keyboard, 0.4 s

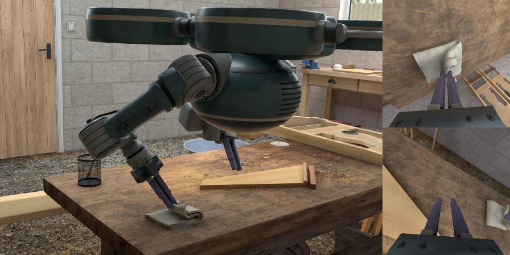R 164 434 1473, 30 81 -51, -56 -28 -78, 22. L -41 477 1240, 59 81 -3, 66 -46 60, 5. Camera 1253, 1 20 98, 100 -4 0

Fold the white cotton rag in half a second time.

L> a13 f16 s11 i1 l1 x5
